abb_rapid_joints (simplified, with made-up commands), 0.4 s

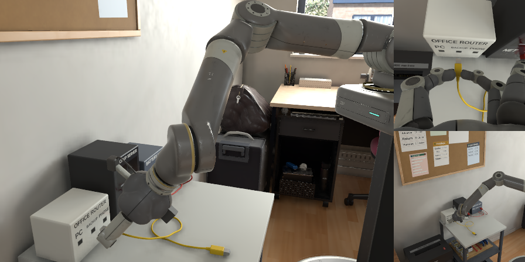R joints 10 79 54 80 91 -82 45, 787 134 57, 51 -37 -77, -53 -84 5, 9, tips 0 -20 157, 30 123 159, 0 12 160, -30 126 155. Torso joints 752. Base. Camera 740 754 468, -19 -93 -30, -98 20 1
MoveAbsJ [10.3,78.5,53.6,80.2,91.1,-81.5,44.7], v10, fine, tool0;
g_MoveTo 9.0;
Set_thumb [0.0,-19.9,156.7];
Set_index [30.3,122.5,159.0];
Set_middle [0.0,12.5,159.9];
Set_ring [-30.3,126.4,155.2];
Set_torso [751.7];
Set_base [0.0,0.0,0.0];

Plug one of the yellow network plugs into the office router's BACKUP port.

MoveAbsJ [9.6,79.7,53.2,77.7,91.4,-81.3,44.3], v30, fine, tool0;
g_MoveTo 0.0;
Set_thumb [0.0,-3.1,146.8];
Set_index [30.3,126.7,154.9];
Set_middle [0.0,-14.6,140.9];
Set_ring [-30.3,126.1,155.8];
